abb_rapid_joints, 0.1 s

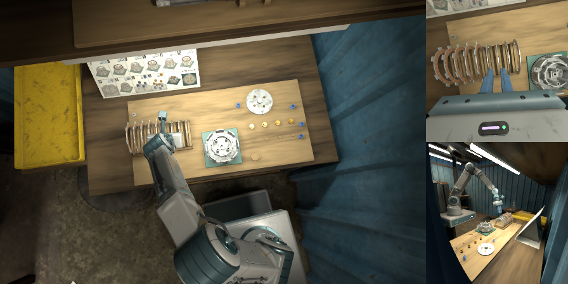R joints -59 26 -33 114 3 26 37, 519 227 172, 36 -5 -93, -15 -99 -1, 14. Torso joints 565. Base. Camera 284 122 1128, 18 -5 -98, -23 -97 0
MoveAbsJ [-59.3,26.1,-33.5,114.4,2.5,26.4,37.5], vmax, fine, tool0;
g_MoveTo 14.3;
Set_torso [564.8];
Set_base [0.0,0.0,0.0];

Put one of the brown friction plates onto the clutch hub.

MoveAbsJ [-60.5,27.1,-33.3,113.1,1.3,25.7,37.2], vmax, fine, tool0;
